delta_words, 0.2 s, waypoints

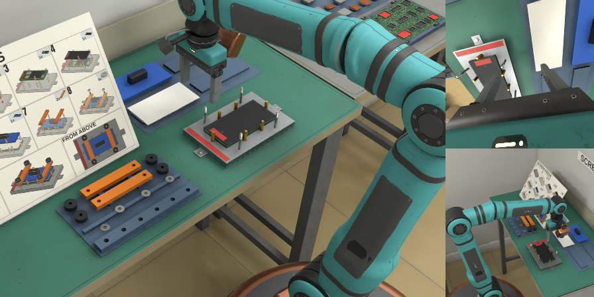R 7 899 1159, 1 100 0, -69 0 72, 84. Camera 984, 4 68 73, 100 -6 0

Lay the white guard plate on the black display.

R left 57 down 16 away 23 tipaway 0
